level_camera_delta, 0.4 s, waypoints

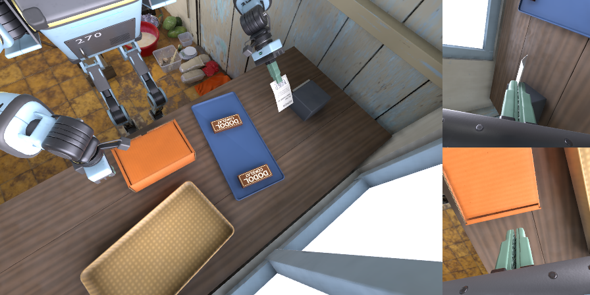R -282 626 193, -1 100 0, 53 0 -85, 3. L 241 602 532, 49 56 -67, -34 83 45, 0. Base. Camera 764, 6 91 40, 100 -7 0

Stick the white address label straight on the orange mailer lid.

R500500500500500500504 L374500408493502495501 B500500500
